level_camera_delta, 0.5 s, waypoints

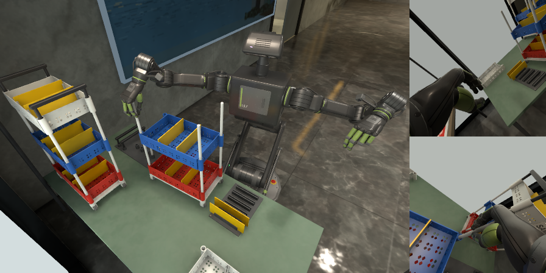R -318 553 823, -4 100 0, -61 -3 -79, 3, tips 15 37 124, 24 53 125, 6 57 124, -10 43 56, -22 42 51. L 549 601 642, -32 92 -23, 75 39 53, 16, tips 15 -31 124, 24 -63 126, 6 -62 125, -10 -41 66, -21 -39 60. Base. Camera 1002, -2 64 76, 100 2 0

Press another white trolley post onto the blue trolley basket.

R500529500500501501497t499509497i499498499m499494498r500500500l500500500 L501500501500500500501t500501500i500499500m500499500r500500500l500500500 B500500500
